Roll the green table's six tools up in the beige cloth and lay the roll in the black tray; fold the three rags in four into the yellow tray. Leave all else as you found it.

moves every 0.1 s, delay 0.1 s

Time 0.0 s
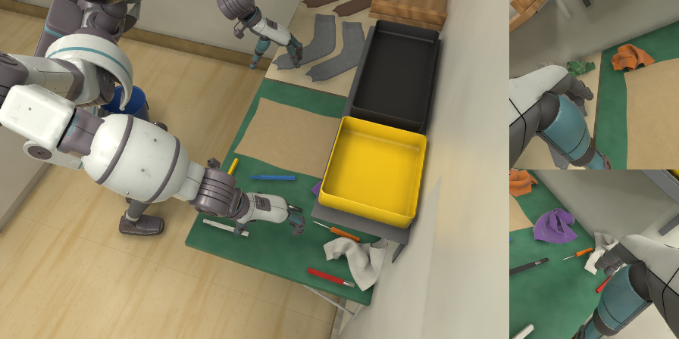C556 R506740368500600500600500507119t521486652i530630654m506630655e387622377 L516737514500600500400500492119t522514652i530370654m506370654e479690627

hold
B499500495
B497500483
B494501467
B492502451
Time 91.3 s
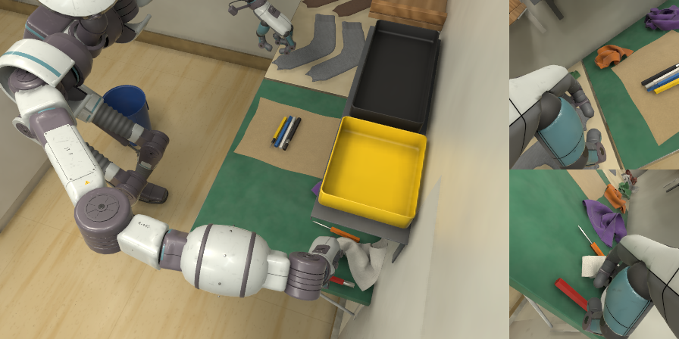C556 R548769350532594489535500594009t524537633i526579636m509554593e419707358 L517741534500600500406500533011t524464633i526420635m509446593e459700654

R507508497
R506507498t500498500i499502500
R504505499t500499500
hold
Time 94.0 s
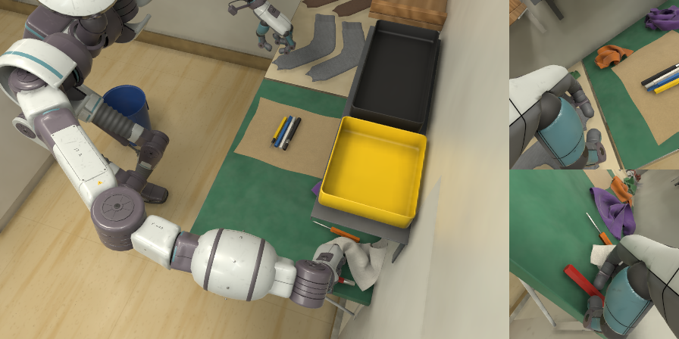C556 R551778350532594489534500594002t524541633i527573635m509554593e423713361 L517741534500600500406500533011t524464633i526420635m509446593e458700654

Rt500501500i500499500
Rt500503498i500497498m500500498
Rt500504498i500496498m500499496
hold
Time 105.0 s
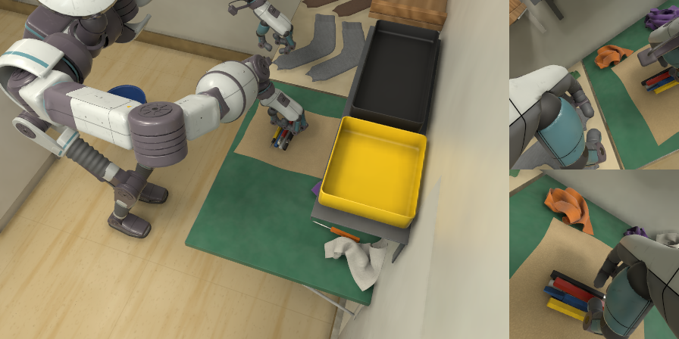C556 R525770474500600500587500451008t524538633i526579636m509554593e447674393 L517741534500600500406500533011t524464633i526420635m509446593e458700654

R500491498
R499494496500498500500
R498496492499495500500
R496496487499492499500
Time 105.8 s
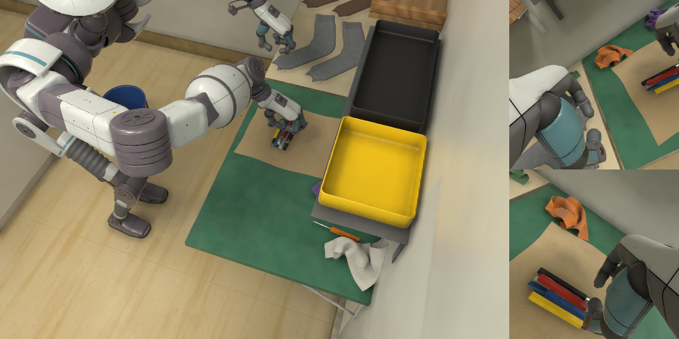C556 R522765465503600498594497467008t524538633i526579636m509554593e437671381 L517741534500600500406500533011t524464633i526420635m509446593e458701654

R492497471498482497500e467500467
R491498469498482497500
R492497468498481497500
R492499467498481497500e462503470
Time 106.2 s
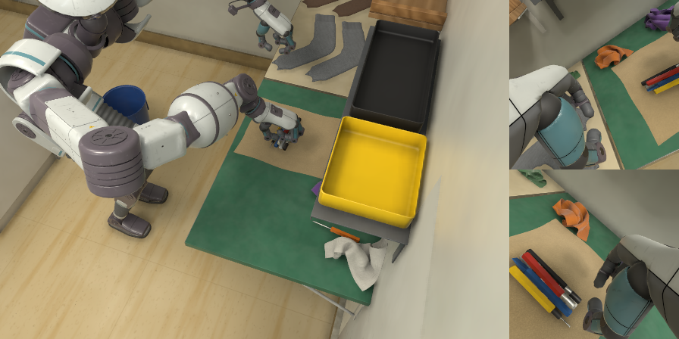C556 R519764453508600496599492492008t524538633i526579636m509554593e423672367 L517741534500600500406500533011t524464633i526420635m509446593e458700654

R493499467498481497500e460507469
R493499468497481498500e462517470
R493499470497481498500e465518474
R494500471497482498500e467514478
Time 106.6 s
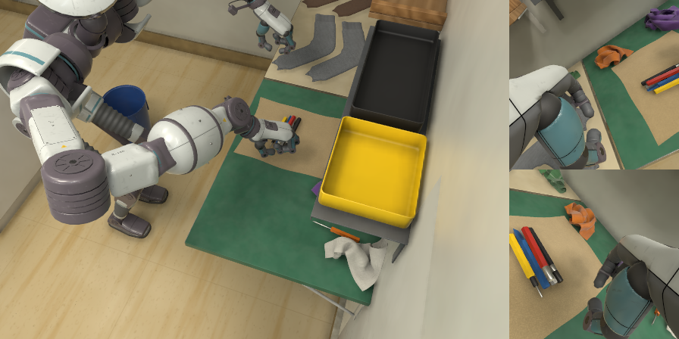C556 R516763440513599494597489521008t524538633i526579636m509554593e407677355 L517741534500600500406500533011t524464633i526420635m509446593e458700654

R496499473497484497500e472513483
R497501477497486498500e478507488
R499500486498491499500e488503494
Re496501498
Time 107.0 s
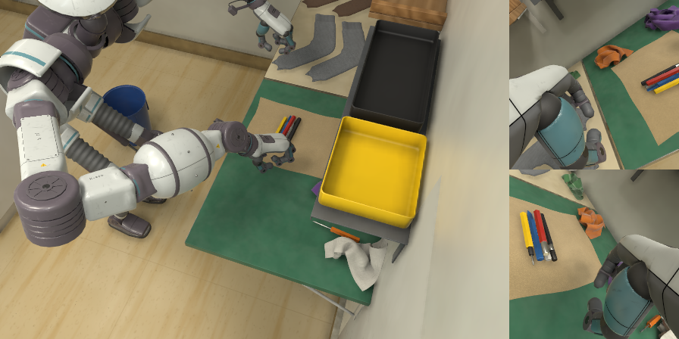C556 R515763429517598493590487542008t524538633i526579636m509554593e398681350 L517741534500600500406500533011t524464633i526420635m509446593e458701654

hold
R500500500
R500500498500499500500
R499501489498493499500e492503496
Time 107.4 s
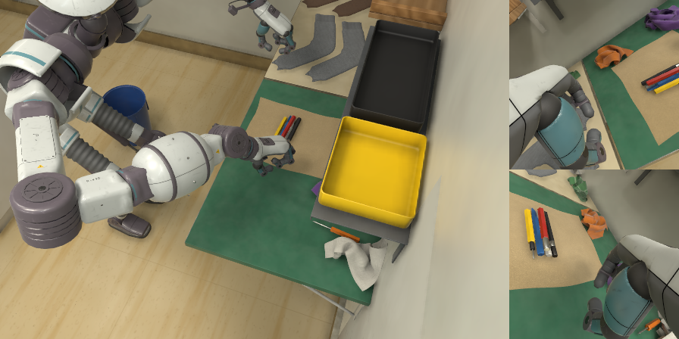C556 R515763429517598493589487543008t524538633i526579636m509554593e398681350 L517741534500600500406500533011t524464633i526420635m509446593e458700654

R500503480496487498500e486509492
R501504474494484497500e485509492
R503505472494483496500e487505494
R505505472494483496500e491504496
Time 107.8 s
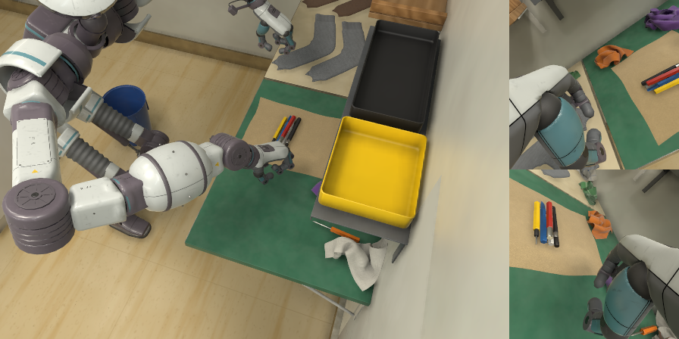C556 R515765421522597491579488560008t524538633i526579636m509554593e392684347 L517741534500600500406500533011t524464633i526420635m509446593e458701654

R507505473493483496500e493507496
R508506474493484496500e496514496
R509507475494485496500e499517497
R511507476494487497500
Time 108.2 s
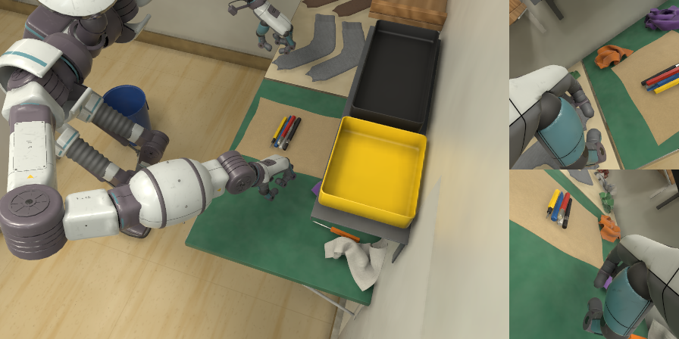C556 R518767410530595488562490578008t524538633i526579636m509554593e390688346 L517741534500600500406500533011t524464633i526420635m509446593e458700654

R512507479495489498500
R514506482496491498500
R516506485497493499500
R520506487498495500500
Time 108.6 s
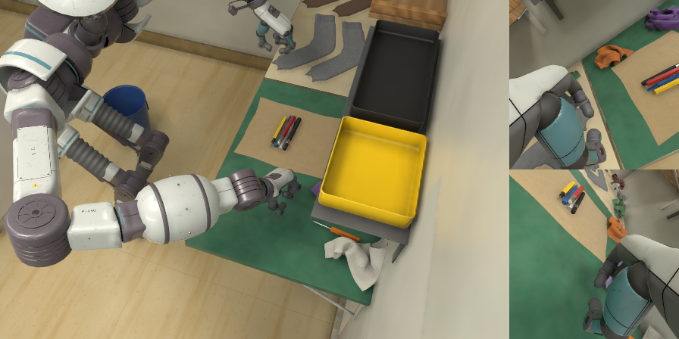C556 R524769401535593488549493587008t524538633i526579636m509554593e393695346 L517741534500600500406500533011t524464633i526420635m509446593e458700654

R523506488499497500500e520507507
R526507487499498500500
R529507486499498500500
R529507487499498500500
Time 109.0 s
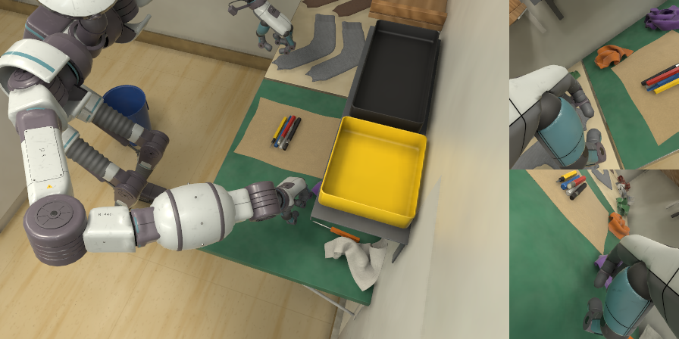C556 R533772396535593488545495589008t524538633i526579636m509554593e401699349 L517741534500600500406500533011t524464633i526420635m509446593e459700654

R528506488499499500500e523507511
R524505490499499500500
R520503492t500499500i500501500
R515503493499500500500
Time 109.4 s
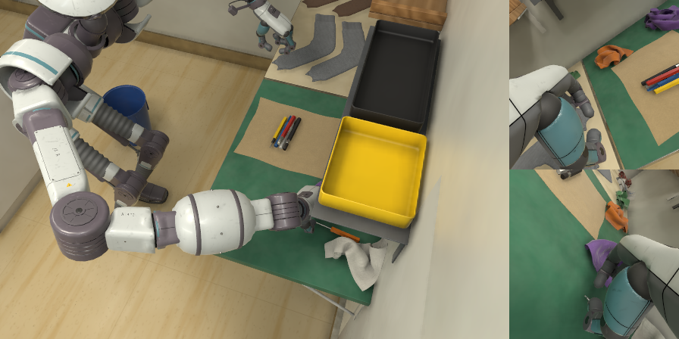C556 R544774391535593488543495590008t524538633i526579636m509554593e410703353 L517741534500600500406500533011t524464633i526420635m509446593e459700654

R512501494
R510501495
R508501496t501499500i500501499
R506501497t501498500
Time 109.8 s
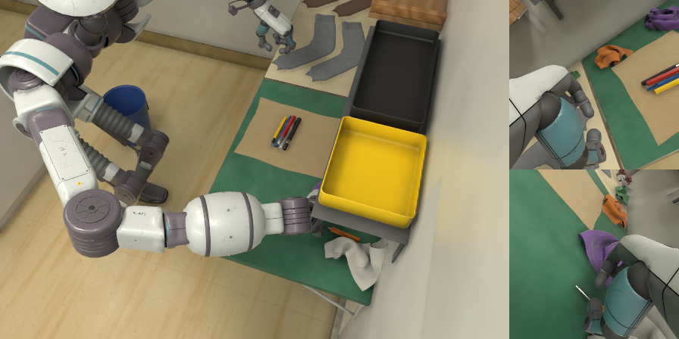C556 R549775389535593488543496590010t524537633i526580636m509554593e414705355 L517741534500600500406500533011t524464633i526420635m509446593e459700654

R504500498i500501500
R502500499t500499500
R501500500
hold
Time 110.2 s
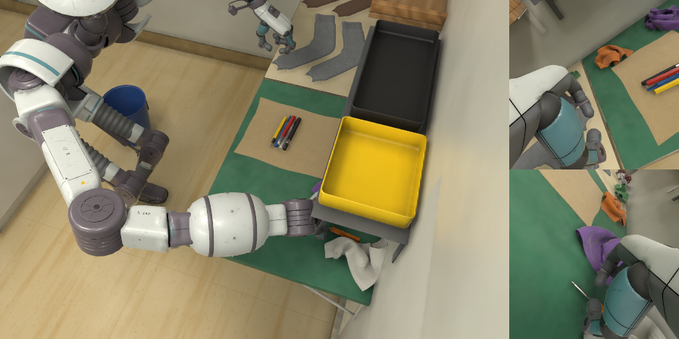C556 R551775388535593487543496590012t524535633i526581636m509554593e415705356 L517741534500600500406500533011t524464633i526420635m509446593e458700654

hold
R504501498
R509501496e507500505
R514503494e512503508
R517503493e515504510
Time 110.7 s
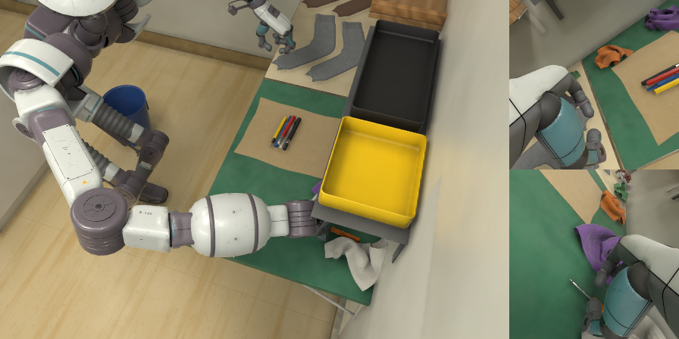C556 R553775387535593488543496590012t524535633i526581636m509554593e418706358 L517741534500600500406500533011t524464633i526420635m509446593e459700654

R516505492e514506510
R513504494e513504509
R508505496
R504505498
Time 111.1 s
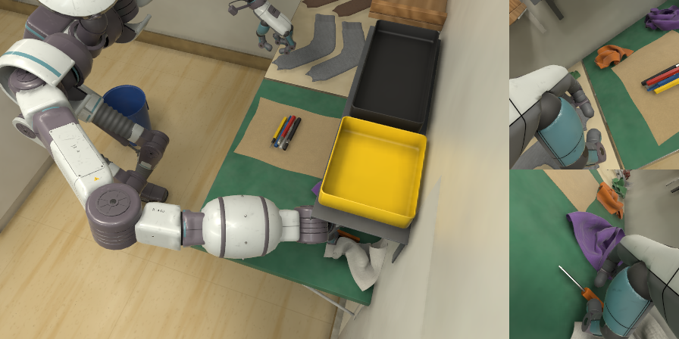C556 R559777384535593488543496590012t524535633i526581636m509554593e423708361 L517741534500600500406500533011t524464633i526420635m509446593e458700654

R502504499
R501503499
hold
hold
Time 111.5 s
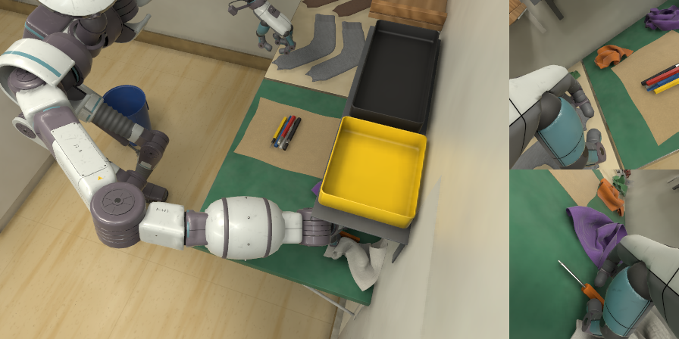C556 R560779384535593487543496590012t524535633i526581635m509554593e423709362 L517741534500600500406500533011t524464633i526420635m509446593e458700654

Rt500502500i500498500
Rt500505500i501495500
hold
Ri501495500
